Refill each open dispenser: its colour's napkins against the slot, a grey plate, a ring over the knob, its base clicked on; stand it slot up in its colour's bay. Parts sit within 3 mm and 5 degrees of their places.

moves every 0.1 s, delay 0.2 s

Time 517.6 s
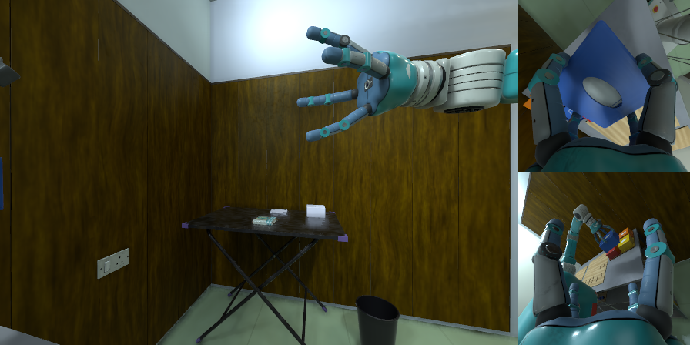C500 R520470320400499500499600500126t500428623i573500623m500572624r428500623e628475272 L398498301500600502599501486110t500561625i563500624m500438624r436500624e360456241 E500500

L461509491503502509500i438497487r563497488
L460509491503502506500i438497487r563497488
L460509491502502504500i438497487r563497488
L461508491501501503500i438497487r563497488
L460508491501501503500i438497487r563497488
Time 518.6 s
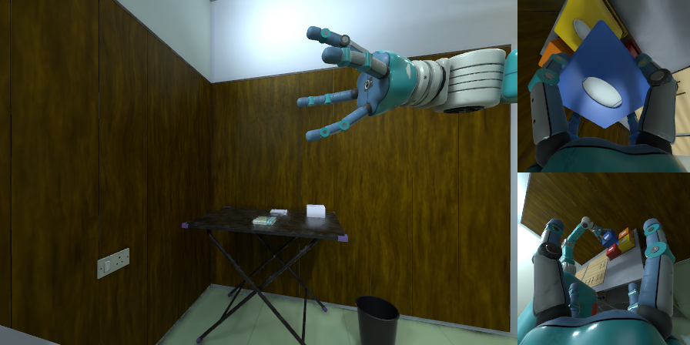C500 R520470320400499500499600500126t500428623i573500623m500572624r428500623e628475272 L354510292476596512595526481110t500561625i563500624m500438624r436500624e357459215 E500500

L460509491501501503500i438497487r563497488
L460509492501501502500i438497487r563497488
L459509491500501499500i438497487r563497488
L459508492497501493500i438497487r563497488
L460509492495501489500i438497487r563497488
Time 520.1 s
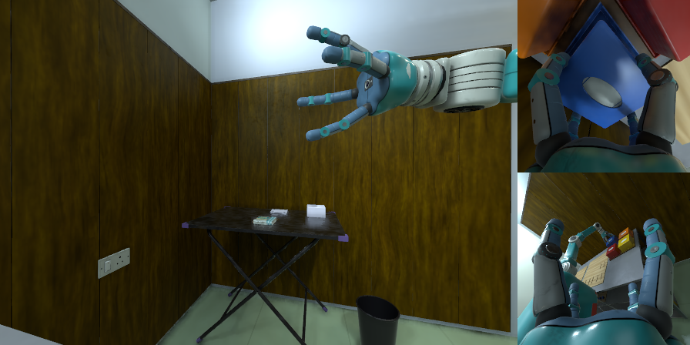C500 R520469320400499501499600500126t500428623i573500623m500572624r428500623e628475272 L306538283502600500597499474110t500562625i563500624m500438624r436500624e355467233 E500500

Li438496487r563496488
Li438496487r563496488
Li438496487r563496488
Li438496487r563496488
Li438496487r563496488
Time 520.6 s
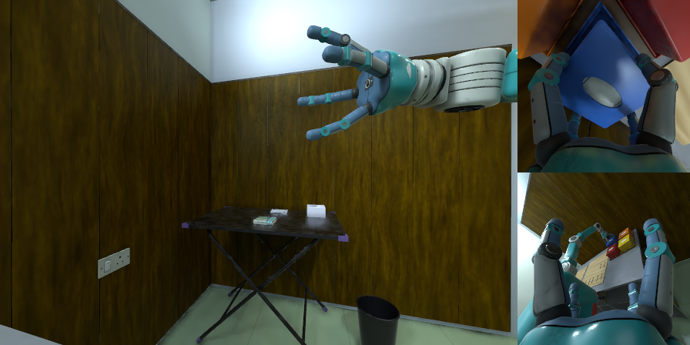C500 R520469320400499501499600500126t500428623i573500623m500572624r428500623e628475272 L306538283501600500597499474110t500562625i563500624m500438624r436500624e355467233 E500500

Li438496487r563496488
L501498500i438496487r563496488
L502499501i438496487r563496488
L504500503i438496487r563496488
L506504505500500501500i438496487r563496488
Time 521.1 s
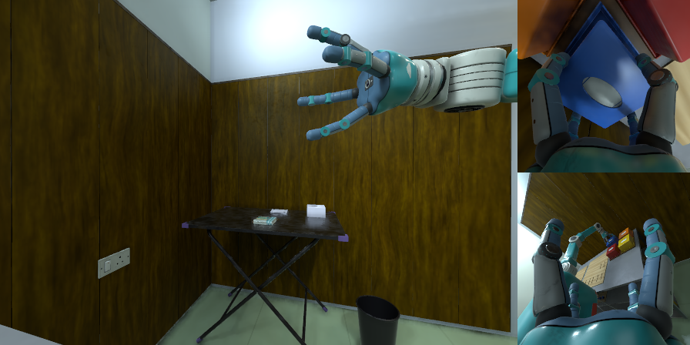C500 R520469320400499501499600500126t500428623i573500623m500572624r428500623e628475272 L307538283501600500597499474110t500562625i563500624m500438624r436500624e355467233 E500500

L508507507i438496487r563496488
L506509505i438496487r563496488
L503509502i438496487r563496488
L501506499i438496487r563496488
L500503499500499500500i438496487r563496488
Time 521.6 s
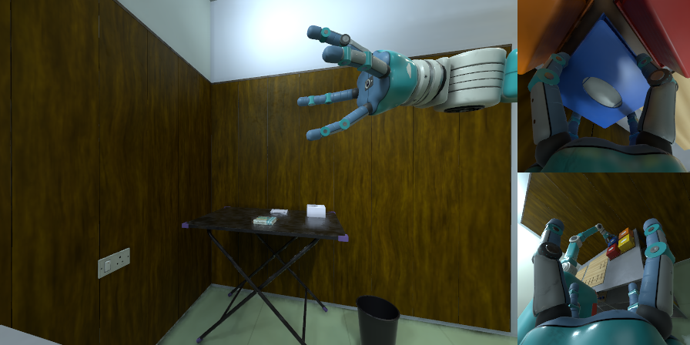C500 R520469320400499501499600500126t500428623i573500623m500572624r428500623e628475272 L309543286500600500597500474110t500562625i563500624m500438624r436500624e355468234 E500500

L499503499i438496487r563496488
L498502500i438496487r563496488e501499504
L498503500i438496487r563496488
L499503500501500501500i438496487r563496488
L499503499i438496487r564496488
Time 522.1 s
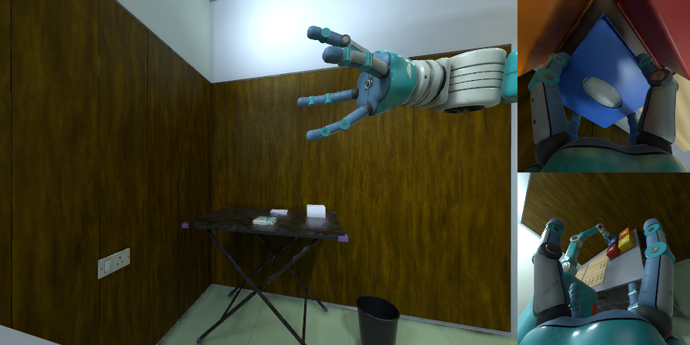C500 R520470320400499501499600500126t500428623i573500623m500572624r428500623e628475272 L309543287501600500597499474110t500562625i563500624m500438624r436500624e355468236 E500500

Li438496487r564496488
Li438496487r564496488
Li438496487r564496488
Lt500473501i451497495m500547495r550497496
L500501500t500491501i483499502m500517502r517499502
